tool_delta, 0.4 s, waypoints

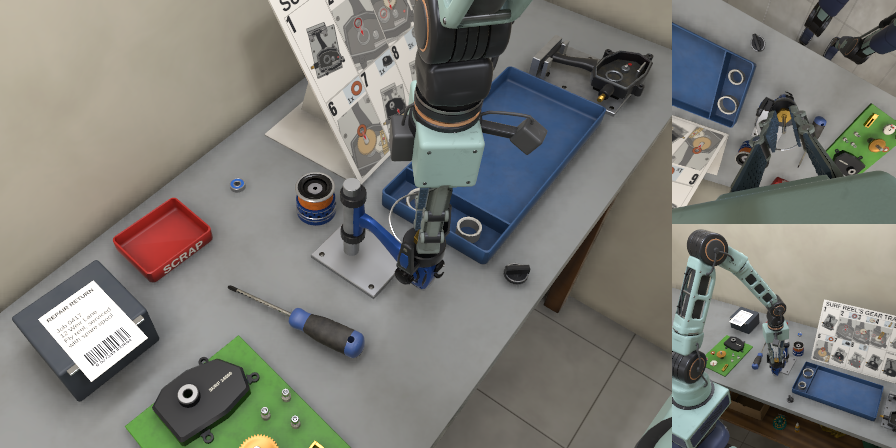R 98 601 474, 0 100 0, 2 1 -100, 22. Base. Camera 746, -1 78 62, 100 2 0

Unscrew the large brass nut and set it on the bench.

R500499499500500400478 B501500500
